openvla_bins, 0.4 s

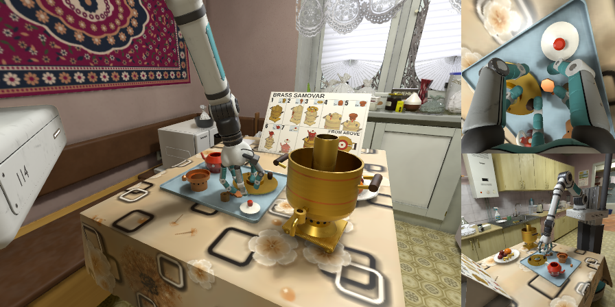R 45 101 688, 25 89 37, -89 6 45, 58, tips 0 -37 146, 35 -11 147, 22 30 147, -22 30 147, -35 -12 146. Base. Camera 1135, -3 -94 -35

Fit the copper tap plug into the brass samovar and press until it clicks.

127 128 130 121 96 114 94 128 128 128 128 128 128 128 128 128 128 128 128 128 128 128 128 128 128
